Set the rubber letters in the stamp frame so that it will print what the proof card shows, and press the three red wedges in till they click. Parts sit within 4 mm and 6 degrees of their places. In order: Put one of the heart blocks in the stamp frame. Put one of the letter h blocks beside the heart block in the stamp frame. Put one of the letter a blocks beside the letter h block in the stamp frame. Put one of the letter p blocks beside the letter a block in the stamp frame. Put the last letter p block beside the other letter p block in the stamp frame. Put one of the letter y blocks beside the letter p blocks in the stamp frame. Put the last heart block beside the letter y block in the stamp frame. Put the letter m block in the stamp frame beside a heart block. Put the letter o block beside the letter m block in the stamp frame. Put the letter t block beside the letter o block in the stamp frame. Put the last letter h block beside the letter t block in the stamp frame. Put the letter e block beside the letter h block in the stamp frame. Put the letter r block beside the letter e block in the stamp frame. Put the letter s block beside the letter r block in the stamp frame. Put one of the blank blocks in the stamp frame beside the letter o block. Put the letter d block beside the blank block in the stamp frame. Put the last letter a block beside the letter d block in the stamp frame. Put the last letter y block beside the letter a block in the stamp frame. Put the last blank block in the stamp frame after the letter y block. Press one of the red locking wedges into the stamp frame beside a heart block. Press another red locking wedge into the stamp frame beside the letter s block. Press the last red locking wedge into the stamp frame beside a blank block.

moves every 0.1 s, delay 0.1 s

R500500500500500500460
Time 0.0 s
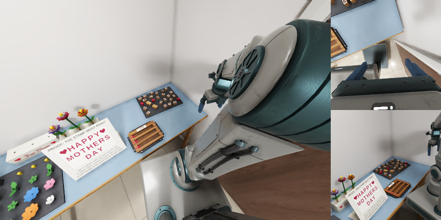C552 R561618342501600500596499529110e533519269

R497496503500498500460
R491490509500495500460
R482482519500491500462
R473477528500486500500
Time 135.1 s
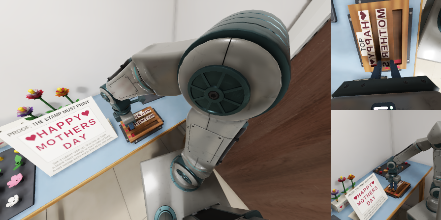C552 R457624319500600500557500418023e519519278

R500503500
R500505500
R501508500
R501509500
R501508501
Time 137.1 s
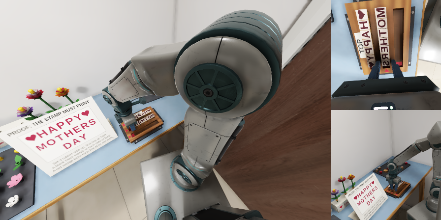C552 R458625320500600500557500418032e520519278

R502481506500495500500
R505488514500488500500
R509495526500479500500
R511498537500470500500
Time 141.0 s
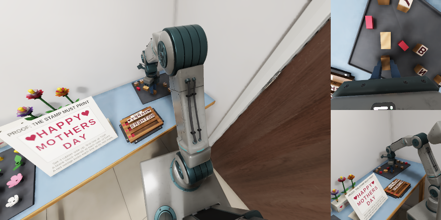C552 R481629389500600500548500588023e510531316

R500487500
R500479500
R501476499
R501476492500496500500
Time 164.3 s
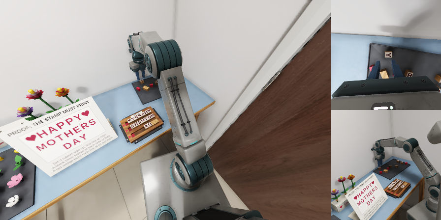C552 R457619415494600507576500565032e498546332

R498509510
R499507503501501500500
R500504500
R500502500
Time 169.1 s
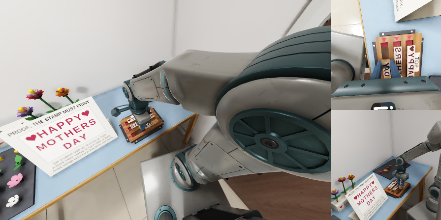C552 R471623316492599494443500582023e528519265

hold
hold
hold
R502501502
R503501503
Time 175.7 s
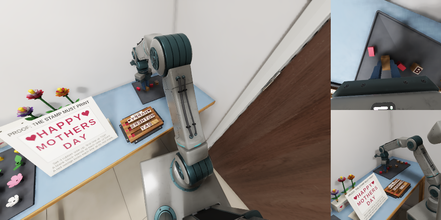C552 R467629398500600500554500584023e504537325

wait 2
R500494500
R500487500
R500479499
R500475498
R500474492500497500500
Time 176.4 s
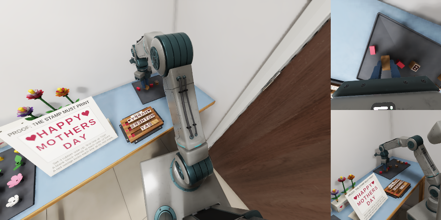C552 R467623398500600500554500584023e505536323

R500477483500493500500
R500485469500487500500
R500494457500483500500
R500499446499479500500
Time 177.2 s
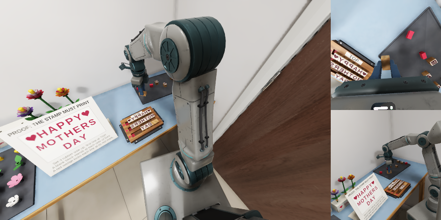C552 R467615365500600501510499599023e515522296

R499499436499475500500
R499499436500475500500
R500500437500475500500
R500500438499475500500
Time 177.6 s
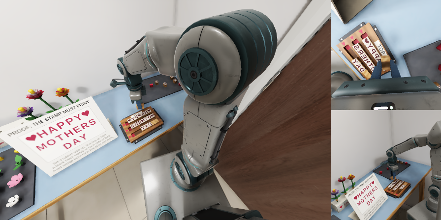C552 R467615339500600501475499597023e521519278

R500500442499477500500
R500501452499481500500
R500504465499486500500
R499509480499492500500
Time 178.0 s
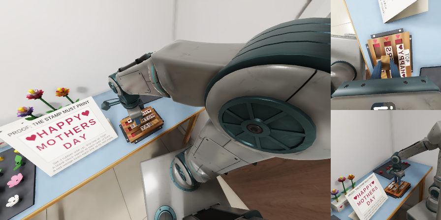C552 R467616317500600500448500585023e528519266

R499512491500496500500
R500514497
R500512500
R500509500
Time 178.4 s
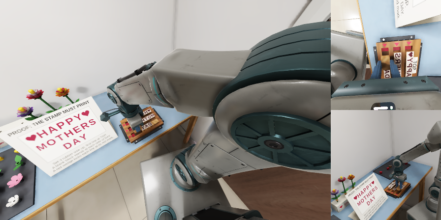C552 R467621313500600500443500582023e527519266

R500505500
hold
hold
R498509499
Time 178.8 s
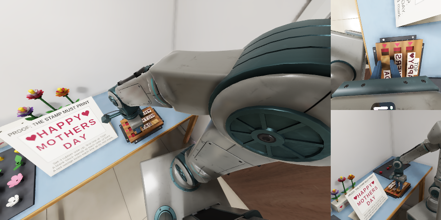C552 R466622313500600501443500582023e527519267

R496514498
R497517498
R499515500
R501513501
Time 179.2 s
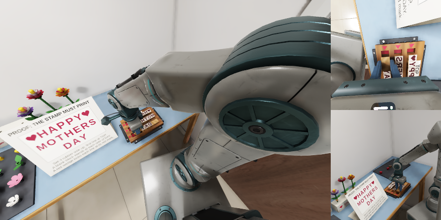C552 R465625313500600501443500582024e525519270

R502511502
hold
R502506501
hold
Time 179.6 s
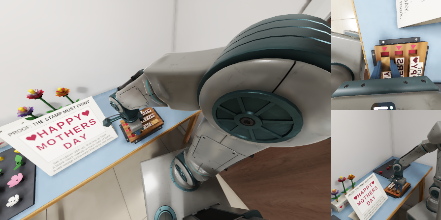C552 R465627313500600500443500582023e524519271

hold
R502499501
R502494501
R500491500
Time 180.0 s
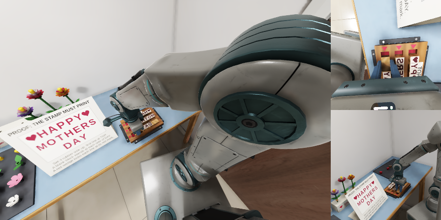C552 R466626313500600500443500582023e525519269

R498492499
R498495499
hold
hold
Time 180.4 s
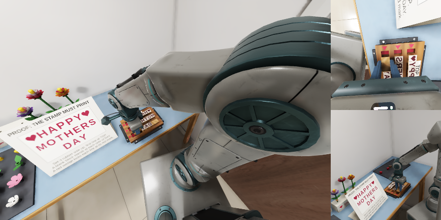C552 R465624313500600500443500582023e526519268

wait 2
R498501499
R496502497
R495503497
R497503498
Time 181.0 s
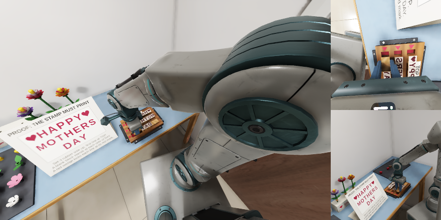C552 R464624312500600500443500582023e525519269

R499505499
R500508500
R501508501
R501507501
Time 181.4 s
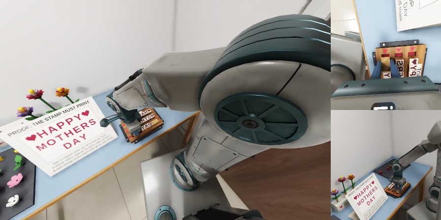C552 R464627312500600500443500582023e524519271

hold
hold
R501498501
R501493500
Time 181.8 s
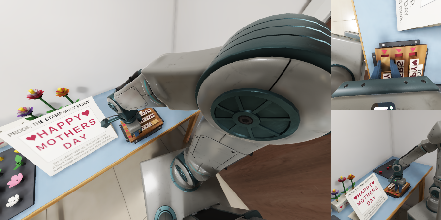C552 R464627312499600500443500582023e524519271

R500490499
R498491498
R498495499
R499498500
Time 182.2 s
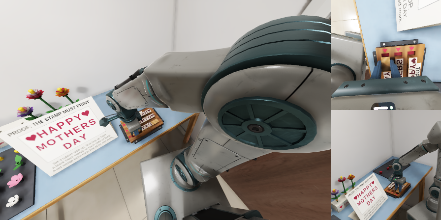C552 R464624311500600500443500582023e525519269

hold
hold
hold
R500501500503500496500
R500502499506500491500
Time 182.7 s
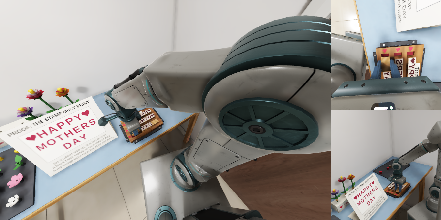C552 R463624311501600501443500582023e525519269

R499503499509500486500
R499503499511500483500
R498503499510500485500
R499503499507500490500
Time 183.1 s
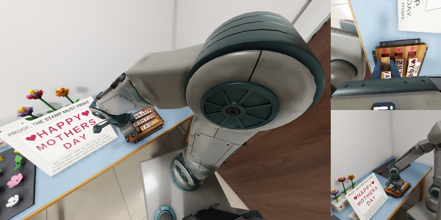C552 R463624311522596515443500582023e518519276

R499506500
R500510500
R501508500
R501505500
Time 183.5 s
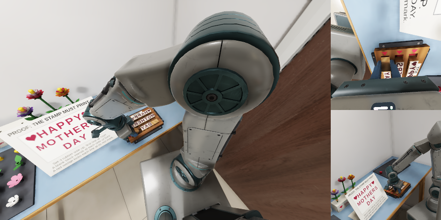C552 R463627311525595517443500582023e516519279

R501505501
R502505501
hold
hold
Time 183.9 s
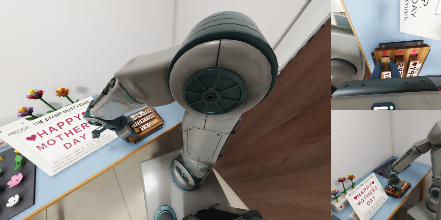C552 R463627311525595518443500582023e516519279

R502502501
R502499501
R501497500
R499497499
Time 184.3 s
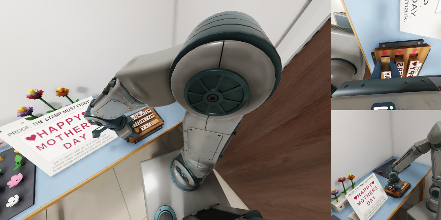C552 R463626311525595517443500582023e516519278

R498497499
R499498499
hold
hold
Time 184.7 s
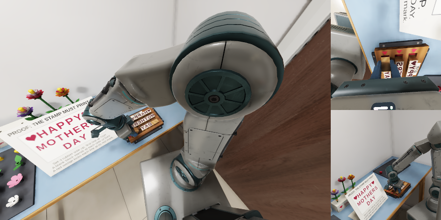C552 R463626311525595517443500582023e516519278

hold
R500494500
R500488500
R500483500498500503500
R499483501495500507500
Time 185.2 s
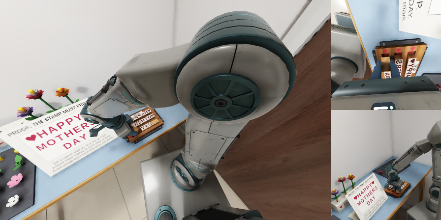C552 R463622311524596516443500582023e519519275

R497485507491500513500
R492488515487500518500
R485491528484500523500
R479494539483500526500
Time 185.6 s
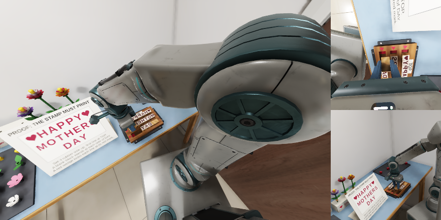C552 R460617316501600500443501582023e523519272

R475496549482501527500
R473498554482501527500
R472500556483500527500
R473502554484500526500
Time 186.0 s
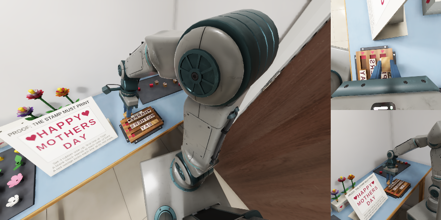C552 R449616337466591476443501582023e517521290

R478504543487500521500
R484506531490500516500
R491512516494500510500
R496519508
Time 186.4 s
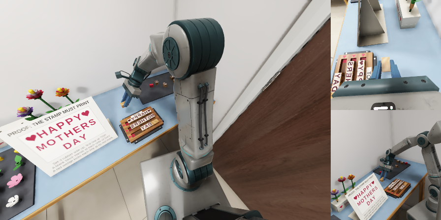C552 R442618350446576463443500582023e513527309

R498522502499500501500
R499520500
R500515500
R501509500
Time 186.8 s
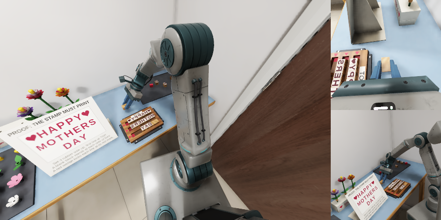C552 R442626351445575462443500582023e512529314

R500504499
hold
hold
hold
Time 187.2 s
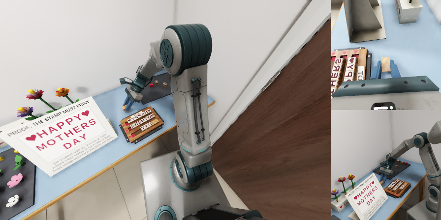C552 R442627351446575462443500582023e512530315

R501504500
R501508500
R500509500
R500506500
R500503500
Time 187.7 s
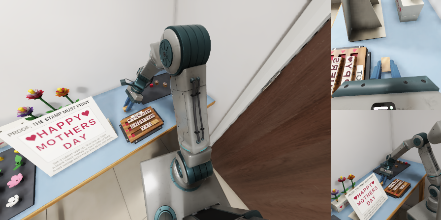C552 R442630351446575462443500582023e511530316

R500502501
hold
hold
R500500500
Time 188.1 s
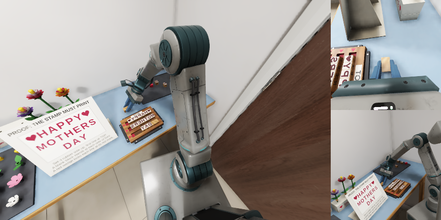C552 R442631351446575462443500582023e511531317

hold
hold
R500501500
R500502500
hold
hold
R500500500
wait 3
R500500500500500500510
R500500500500500500509
hold
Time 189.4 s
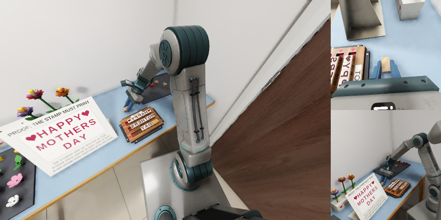C552 R442631351446575462443500582033e511531317

hold
R500499500501500499500
R501495500502500497500
R501491500505500492500
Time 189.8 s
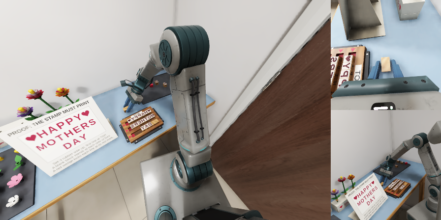C552 R442630351447576463443500582032e511530316

R502489500510500485500
R501489500514500479500
R501490500517500476500
R501492501518500474500
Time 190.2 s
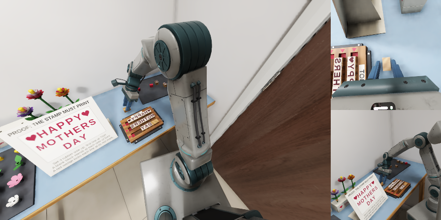C552 R443626351468592478443500582032e508526305

R502494501517500475500
R501496501514500478500
R501498501510500485500
R500500501506500491500
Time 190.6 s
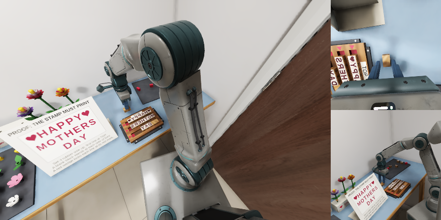C552 R443624352497600497443500582032e502526300

R501500501503500496500
hold
hold
hold
R499505500
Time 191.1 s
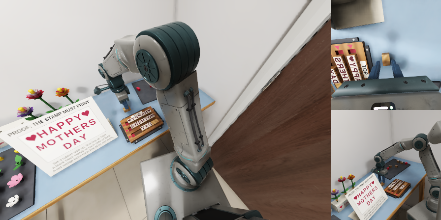C552 R443624352500600500443500582032e501526299

R499510500
R499514500
R500512500
R501509500
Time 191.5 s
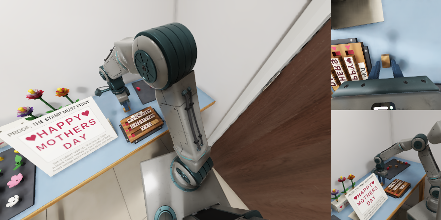C552 R443628352500600500443500582032e500527301

R500506500
R500504500
hold
hold
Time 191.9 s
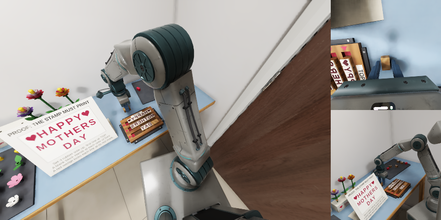C552 R443630352500600500443500582032e499527301

R500499500500500500468
hold
hold
hold
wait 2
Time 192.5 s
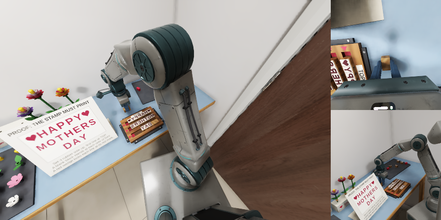C552 R443630352500600500443500582023e499527301

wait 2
R500494500
R500487500
R500479500
R501475499
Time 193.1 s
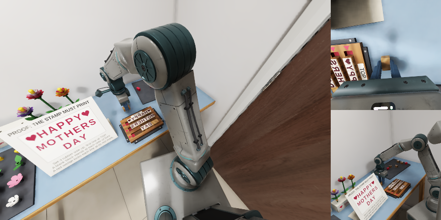C552 R443626352500600500443500582023e501526300

R504473493
R509476486
R516485473
R522494463
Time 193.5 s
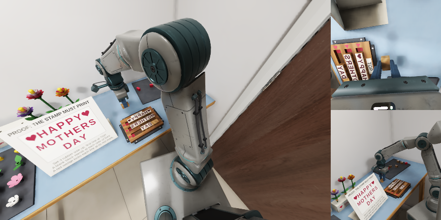C552 R446617347500600500443500582023e507523293

R527499452
R530500448
R531500446
R530500450
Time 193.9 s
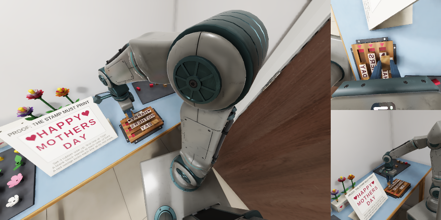C552 R457617327500600500443499582023e520519278

R524501459
R518504470
R510509482
R505513491
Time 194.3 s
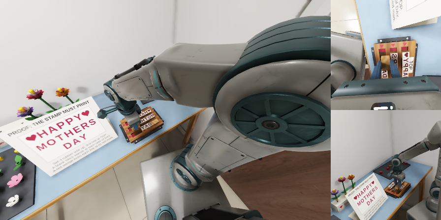C552 R465618313500600500443500582023e529519269

R501514497
R500513500
R500509500
R500505500
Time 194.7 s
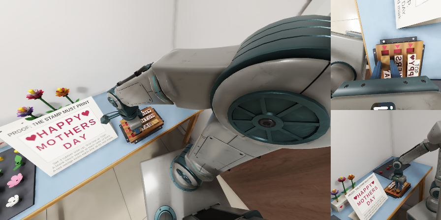C552 R466623313500600500443500582023e527519270

hold
hold
hold
R500503501
R500506501
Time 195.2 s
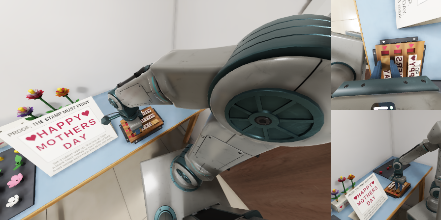C552 R465624313500600500443500582023e527519271

R501508501
R501508500
R501508500
R501507501
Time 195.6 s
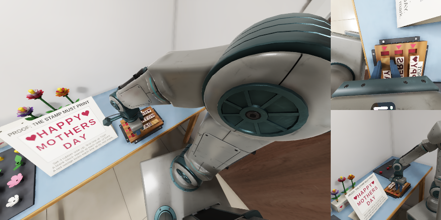C552 R466627313500600500443500582023e525519272

hold
hold
hold
R500500500500500500510
R500500500500500500509
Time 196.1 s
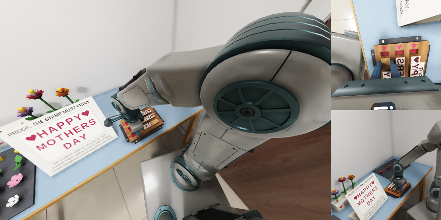C552 R466628313500600500443500582028e525519272

hold
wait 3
R500494500
R500487500
R500479500
